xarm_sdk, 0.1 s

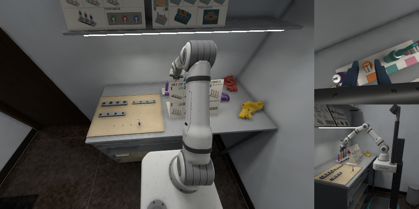R 766 -80 182, 50 -16 -85, -31 -95 0, 32. Base. Camera 1 145 759, 63 -4 -77, -7 -100 0
arm.set_servo_cartesian([766.2, -79.9, 181.6, 179.8, -31.6, -17.8])
arm.set_gripper_position(247)
base.move(0.0, 0.0, 0.0)

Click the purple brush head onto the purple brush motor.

arm.set_servo_cartesian([766.5, -79.9, 229.3, 179.8, -31.6, -17.9])
